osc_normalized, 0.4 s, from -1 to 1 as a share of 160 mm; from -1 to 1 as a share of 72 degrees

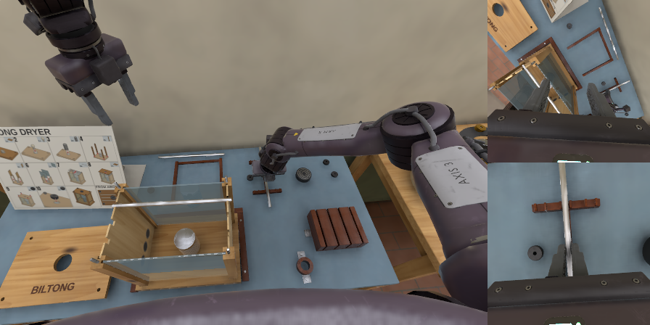R 582 -118 29, 35 1 -94, 2 -100 0, 9. L 495 224 444, 0 0 -100, 82 -57 0, 59. Base. Head -4 54. Camera 130 -4 742, 58 -4 -81, -7 -100 0

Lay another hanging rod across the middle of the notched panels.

[-0.021, 0.030, 0.371, 0.001, 0.006, 0.063, 1.00, 0.000, 0.000, 0.000, 0.000, 0.000, 0.000, -0.06, 0.000, 0.000, 0.000, 0.000, 0.000]
